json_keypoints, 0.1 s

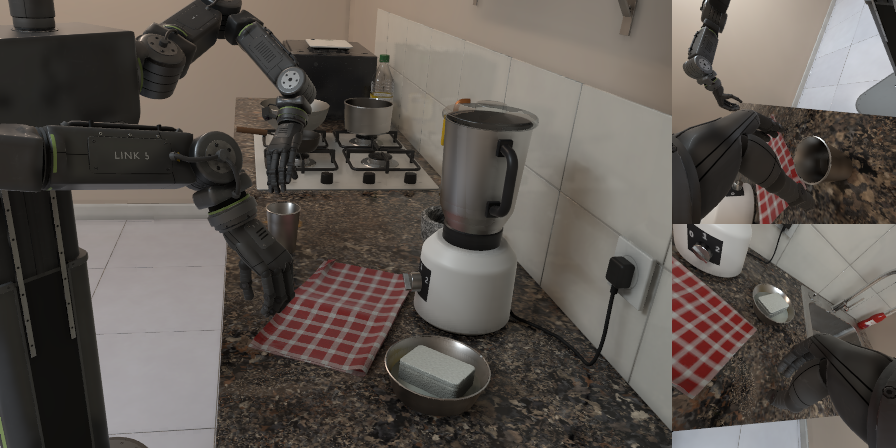R 543 10 142, -14 -4 -99, 95 27 -14, 26, tips 13 20 104, 17 59 105, 3 59 105, -11 58 102, -23 61 92. L 266 367 153, 21 3 -98, -26 96 -3, 81, tips 13 10 103, 18 -89 104, 3 -90 105, -11 -90 102, -24 -88 86. Camera 1042 -517 569, -54 74 -40, 80 60 5
{"right": {"points": [559.5, 14.4, 261.0, 520.9, 3.5, 145.6, 564.9, 16.0, 138.9], "thumb": [12.7, 19.8, 104.3], "index": [17.5, 58.6, 105.1], "middle": [3.4, 58.6, 105.1], "ring": [-10.9, 58.5, 102.3], "little": [-23.5, 60.7, 92.0]}, "left": {"points": [241.2, 363.7, 270.7, 252.7, 415.6, 152.0, 279.3, 318.6, 154.7], "thumb": [12.6, 10.2, 103.2], "index": [17.8, -89.0, 104.3], "middle": [3.3, -89.5, 105.3], "ring": [-10.5, -90.3, 102.2], "little": [-23.6, -88.1, 85.5]}}

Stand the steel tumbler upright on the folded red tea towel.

{"right": {"points": [559.5, 14.4, 261.1, 520.8, 3.4, 145.7, 564.9, 15.9, 139.1], "thumb": [12.6, 19.9, 104.2], "little": [-23.4, 60.0, 92.4]}, "left": {"points": [213.8, 367.7, 267.7, 248.4, 417.4, 152.4, 256.5, 317.1, 155.6], "thumb": [12.6, 10.5, 103.8], "index": [17.7, -88.2, 104.6], "middle": [3.4, -89.3, 105.1], "ring": [-10.5, -89.9, 101.6], "little": [-24.3, -88.3, 85.4]}}
